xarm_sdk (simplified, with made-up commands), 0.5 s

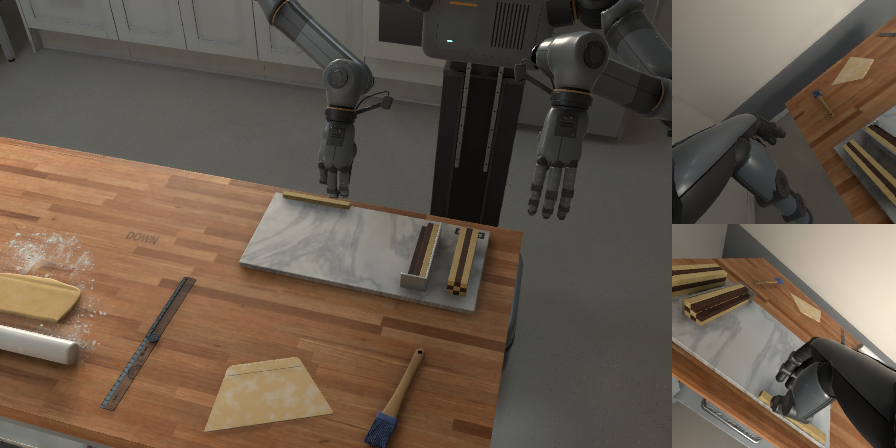R 488 -228 994, -5 1 -100, 100 1 -5, 19, tips 17 29 124, 25 65 125, 6 64 124, -13 40 66. L 605 155 1171, 0 0 -100, -100 0 0, 96, tips 17 13 122, 29 -106 123, 6 -107 125, -18 -107 121. Base. Camera 1592 79 1979, -69 -20 -69, -27 96 -2
right.set_servo_cartesian([488.3, -228.4, 993.9, -176.9, -0.5, 90.4])
right.set_gripper_position(170)
right.move_thumb(16.8, 28.7, 123.6)
right.move_index(25.1, 64.6, 124.7)
right.move_middle(5.6, 64.2, 124.2)
right.move_ring(-13.1, 40.3, 66.3)
left.set_servo_cartesian([604.9, 155.3, 1171.0, 180.0, 0.0, -90.0])
left.set_gripper_position(850)
left.move_thumb(16.9, 12.7, 122.0)
left.move_index(29.1, -106.0, 123.5)
left.move_middle(5.6, -106.9, 124.6)
left.move_ring(-18.0, -107.0, 121.0)
base.move(0.0, 0.0, 0.0)

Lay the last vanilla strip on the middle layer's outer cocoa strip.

right.set_servo_cartesian([486.3, -230.6, 955.5, -176.8, -0.5, 90.4])
right.set_gripper_position(171)
right.move_thumb(17.1, 29.0, 123.6)
right.move_index(24.7, 64.3, 124.7)
right.move_middle(5.6, 63.9, 124.2)
right.move_ring(-13.2, 40.5, 65.7)
left.set_servo_cartesian([605.0, 155.3, 1170.9, 180.0, 0.0, -90.0])
